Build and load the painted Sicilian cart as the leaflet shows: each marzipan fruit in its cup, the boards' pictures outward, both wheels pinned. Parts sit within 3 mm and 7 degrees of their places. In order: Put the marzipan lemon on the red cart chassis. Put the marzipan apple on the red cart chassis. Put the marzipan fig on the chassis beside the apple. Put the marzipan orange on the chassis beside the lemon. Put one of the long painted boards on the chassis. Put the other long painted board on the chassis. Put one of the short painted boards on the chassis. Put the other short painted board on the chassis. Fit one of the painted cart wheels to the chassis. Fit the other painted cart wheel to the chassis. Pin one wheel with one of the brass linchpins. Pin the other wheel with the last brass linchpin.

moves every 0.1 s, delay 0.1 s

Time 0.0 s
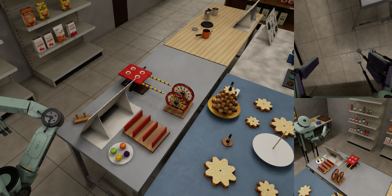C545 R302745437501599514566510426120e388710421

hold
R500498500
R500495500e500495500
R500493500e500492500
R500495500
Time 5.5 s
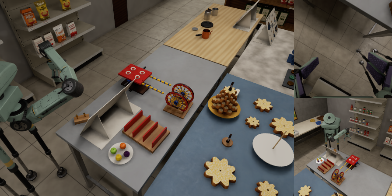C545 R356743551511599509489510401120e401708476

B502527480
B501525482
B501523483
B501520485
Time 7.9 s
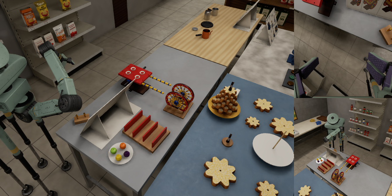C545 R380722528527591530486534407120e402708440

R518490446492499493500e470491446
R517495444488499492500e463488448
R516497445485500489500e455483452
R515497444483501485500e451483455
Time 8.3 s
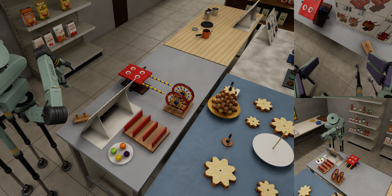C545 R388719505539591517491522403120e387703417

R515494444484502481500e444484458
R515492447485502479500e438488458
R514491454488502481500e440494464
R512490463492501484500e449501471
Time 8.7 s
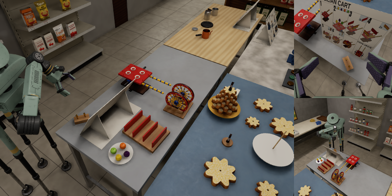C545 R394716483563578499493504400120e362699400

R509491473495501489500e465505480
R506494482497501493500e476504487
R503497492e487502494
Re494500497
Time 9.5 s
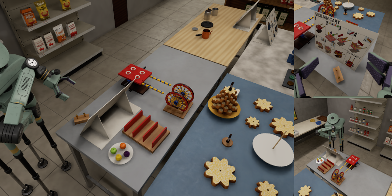C545 R397713475572569495492500400120e351701393

R506487494500500503500
R514484486501500505500e497503497
R522486478501500507460e487503494
R530488469500500510460e489504494
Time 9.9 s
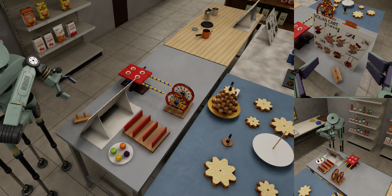C545 R402707469567574495492501400120e349702392

R534491464500500512460
R537496461499500512460
R538500461498501511460
R537503461496501509460
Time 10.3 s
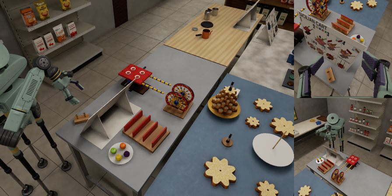C545 R417705453552585495493498400092e350704391

R537505462495501507460
R536509463495501504466
R536512462495502502500
R536516462495501500500e508513496
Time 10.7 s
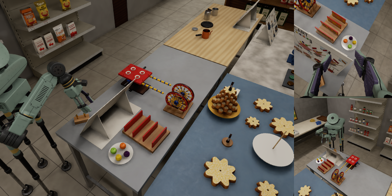C545 R433708437545589488492491401055e354706391

R535519465496500498500
R534523466497500497500
R532528467498500496500
R531533470500500496500
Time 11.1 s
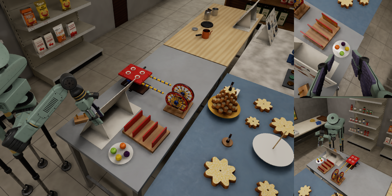C545 R448718422547587485491488401049e356714389

R528536473501499496500
R524540477503499496500
R520544481504499496500
R516548485504498496500
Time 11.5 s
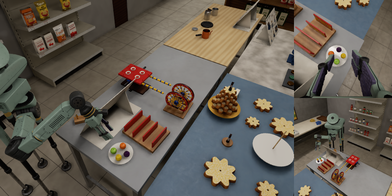C545 R458735412551585489492492401049e356727384

R512549488505498496500e493544490
R508547492505499496500e492541492
R505541496503499497500
R503531498
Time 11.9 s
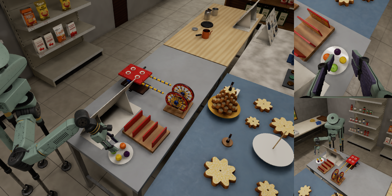C545 R462755408555583496494499400049e352743381

R501520500501499499500
R500510500501500500500
hold
hold
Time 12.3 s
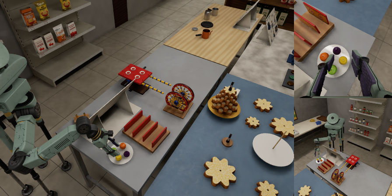C545 R462760408556583497494500400049e351746380

R500506500
R500513500
R500518500
R500520500
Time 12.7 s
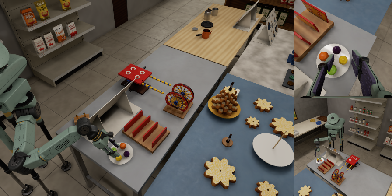C545 R462765408555583497495500400049e350749380

R500520500
R500521500
R500522500
R500521500
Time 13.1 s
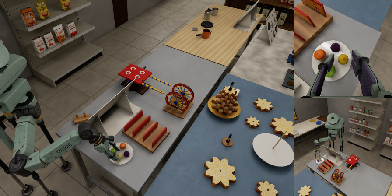C545 R462774408555583497495500400049e349754380

R500517499
R500513500
R500508500
hold
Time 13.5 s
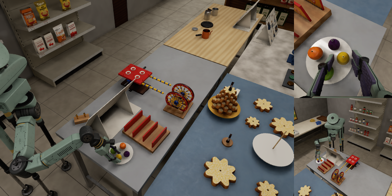C545 R463780407555583497494500400049e348757380

hold
R500500500500500499482
hold
hold
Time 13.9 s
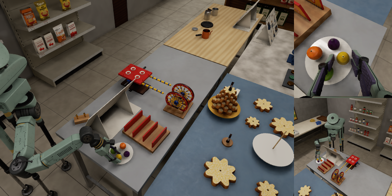C545 R463780407556583497494500400042e347758380

hold
hold
hold
hold
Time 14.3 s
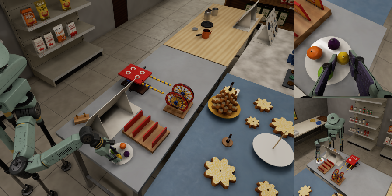C545 R463780407556583497494500400032e347758380

hold
R500491500
R500481501
R500470501500499501500
R502461503
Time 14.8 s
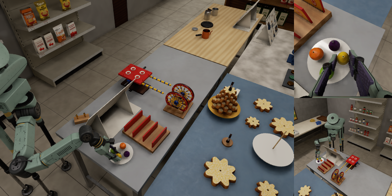C545 R463775408556583497495500400032e349753380

R506454508499498501500
R510451515498497501500
R514451521497497502500
R517455526497497502500e534466517
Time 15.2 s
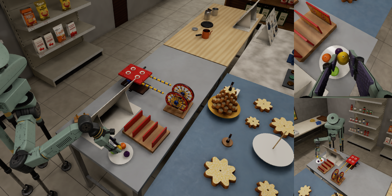C545 R466755412555584497498498400032e358739383

R520458532497497501500
R521461536497496501500
R521465539497496501500
R520468541497496500500
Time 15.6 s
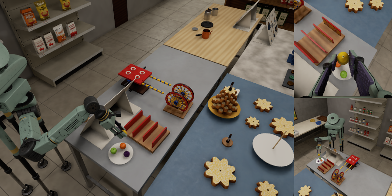C545 R474737426552585496504494400032e372725393

R520471544497496499500
R518474545498495500500
R517475548499494500500
R516477548499495499500
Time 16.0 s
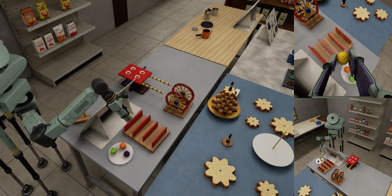C545 R482725445552585497511490401032e385715407

R514478550499495498500
R512481551500494498500e522489534
R511483553501493499500
R509484554501493499500
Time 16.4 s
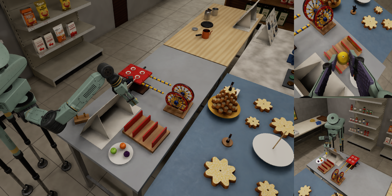C545 R488716467553585501519490402032e394710422

R507486554501494499500
R505487556501494498500
R504490556502493499500
R502491556502493499500
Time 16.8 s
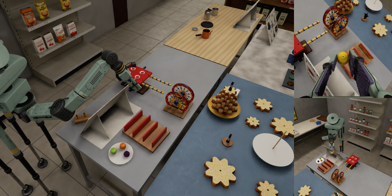C545 R491711490553584507528491404032e400706438

R500492556503493500500
R498494557503493500500
R497496557503493500500
R496498558502493499500
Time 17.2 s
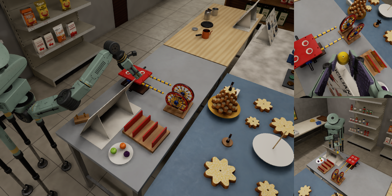C545 R491708514551584516538495408032e403704454

R494500556502494500500
R493502555502494500500
R492505556502494500500
R492507555502494500500
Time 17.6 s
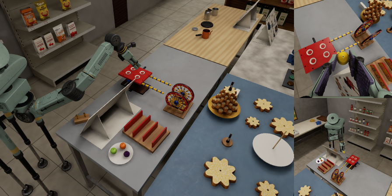C545 R488708539549584523546497411032e404704471

R491510554502494500500
R490514553502494500500
R489518553502495500500
R489522550501495500500
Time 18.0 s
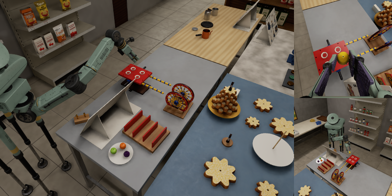C545 R484713562546584529554500416032e403706486

R490529545501496500500
R491535540500496500500
R493539531500496500500e507524508
R495539521501497499500
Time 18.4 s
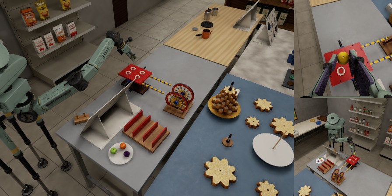C545 R480727581544584532559500419032e404714495

R498530510
R499521504500499500500
R499510501500499500500
hold
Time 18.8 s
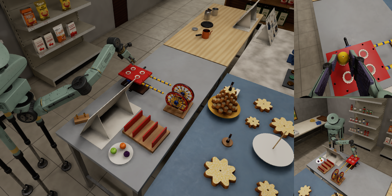C545 R479739585544583534561500421032e407719492

hold
hold
R500504501
R500509500
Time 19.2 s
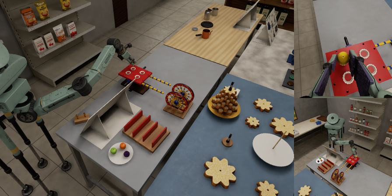C545 R479739585544583534561500421032e408720492

R500513500
R500513500
R500513500
R500513499
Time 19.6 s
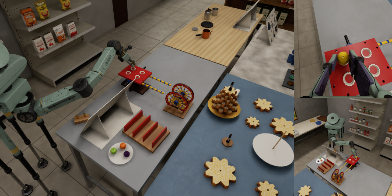C545 R479744585544583534561500421032e409723490

R500512499
R500510500
R500506500
hold
